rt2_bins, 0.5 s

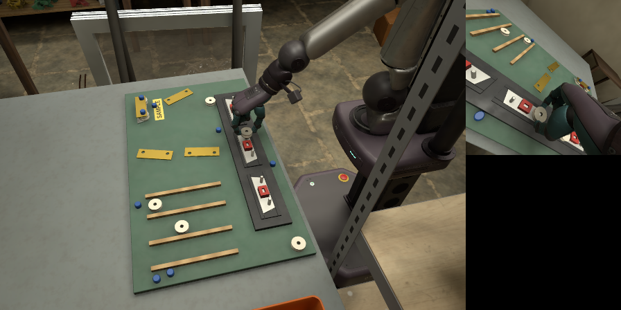R 458 3 60, 0 0 -100, 100 0 0, 15, tips 15 26 124, 16 67 125, 7 45 63, -10 42 56, -22 41 51. Base. Camera 655 669 737, -15 -65 -75, -97 23 1

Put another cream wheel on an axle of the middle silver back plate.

0 128 127 119 128 128 128 255 129 128 128 128 128 128 128 129 128 128 129 127 128 128 128 128 128 128
